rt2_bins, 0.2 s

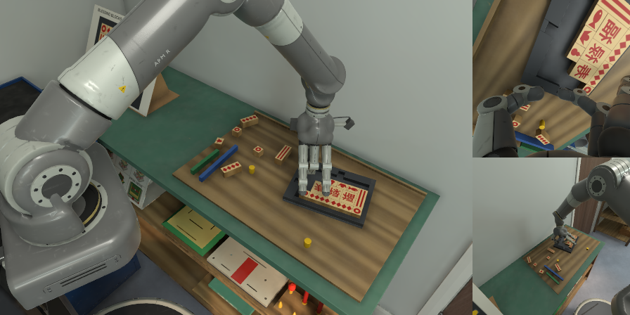R 674 74 71, -3 -4 -100, -52 -85 5, 22, tips 0 -24 157, 30 124 157, 0 21 160, -30 125 157. Camera 123 -485 805, 36 64 -68, 87 -49 0

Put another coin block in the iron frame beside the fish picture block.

0 112 166 128 128 127 179 218 128 128 128 128 128 128 128 128 128 128 128 128
